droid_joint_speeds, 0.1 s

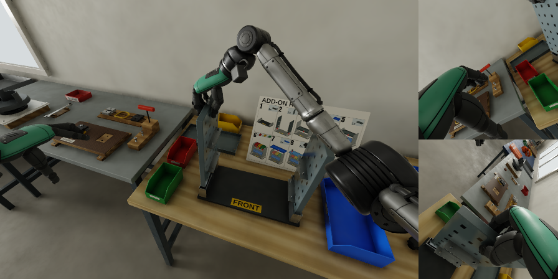R joints 68 12 -39 74 66 -88 -36, 562 3 351, 11 -3 -99, 21 98 -1, 12, tips 15 32 124, 22 59 125, 4 58 125, -13 57 122, -28 55 109. L joints -5 29 33 131 59 -78 -15, 421 344 313, 36 -11 -93, -88 29 -38, 96, tips 15 12 123, 21 -106 124, 4 -106 125, -13 -107 122, -28 -104 102. Torso joints 364. Base. Head 0 38. Camera 99 0 633, 77 0 -64, 0 -100 0

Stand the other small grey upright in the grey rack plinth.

[-0.06, 0.02, -0.01, 0.05, -0.01, 0.03, 0.00, 0.99, 0.000, 0.000, 0.000, 0.000, 0.000, 0.000, 0.000, 0.000, 0.000, 0.000, 0.000, 0.000, 0.000, 0.000, 0.000, 0.00, 0.00, 0.00, 0.00, 0.00, 0.00, 0.00, 0.00, 0.000, 0.000, 0.000, 0.000, 0.000, 0.000, 0.000, 0.000, 0.000, 0.000, 0.000, 0.000, 0.000, 0.000, 0.000, 0.000, 0.000, 0.000, 0.00, 0.00, 0.00]
